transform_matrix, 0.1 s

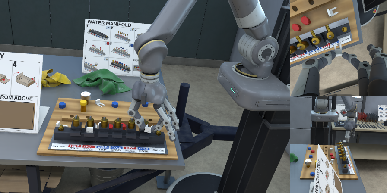R 508 202 135, -8 3 -100, -89 46 8, 18, tips 0 -21 175, 30 94 176, 0 20 177, -30 94 177. Camera 699 988 707, -18 -85 -49, -98 15 10
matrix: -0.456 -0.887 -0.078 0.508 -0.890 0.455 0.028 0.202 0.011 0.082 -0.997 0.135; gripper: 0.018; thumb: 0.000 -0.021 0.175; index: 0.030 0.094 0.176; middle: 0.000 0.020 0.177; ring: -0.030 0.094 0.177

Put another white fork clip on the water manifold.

matrix: -0.342 -0.937 -0.077 0.511 -0.940 0.341 0.022 0.207 0.006 0.080 -0.997 0.107; gripper: 0.004; thumb: 0.000 -0.012 0.172; middle: 0.000 0.007 0.172
